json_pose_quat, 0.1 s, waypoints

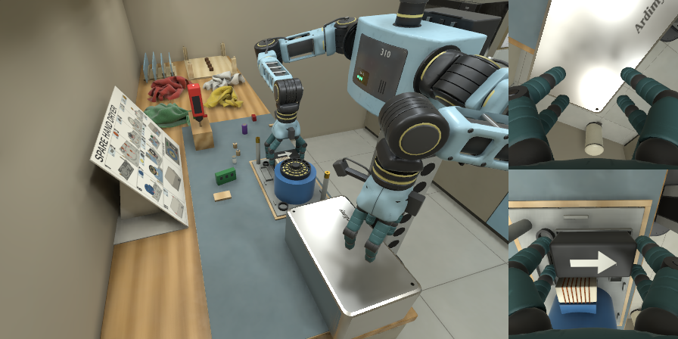R 368 -27 916, 0 0 -100, -100 1 0, 88, tips 19 -52 131, 19 52 132, -19 52 131, -19 -52 132. L 383 417 1042, 0 0 -100, -87 -49 0, 58, tips 18 37 131, 19 -37 131, -19 -37 131, -19 37 131. Base. Camera 655 659 1440, -20 -76 -62, -96 28 -3
{"right": {"position": [0.368, -0.027, 0.916], "rotation": [0.003, 0.705, -0.710, 0.000], "gripper": 0.088, "thumb": [0.019, -0.052, 0.131], "index": [0.019, 0.052, 0.132], "middle": [-0.019, 0.052, 0.131], "ring": [-0.019, -0.052, 0.132]}, "left": {"position": [0.383, 0.417, 1.042], "rotation": [0.002, 0.863, -0.504, 0.000], "gripper": 0.058, "thumb": [0.018, 0.037, 0.131], "index": [0.019, -0.037, 0.131], "middle": [-0.019, -0.037, 0.131], "ring": [-0.019, 0.037, 0.131]}, "base": [0.000, 0.000, 0.000]}

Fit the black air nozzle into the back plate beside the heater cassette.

{"right": {"rotation": [0.004, 0.705, -0.710, -0.002], "gripper": 0.099, "thumb": [0.019, -0.058, 0.131], "index": [0.019, 0.057, 0.132], "middle": [-0.019, 0.058, 0.131], "ring": [-0.019, -0.057, 0.132]}, "left": {"position": [0.383, 0.416, 1.043], "rotation": [-0.002, 0.863, -0.505, 0.000], "ring": [-0.019, 0.038, 0.132]}, "base": [0.000, -0.001, -0.001]}
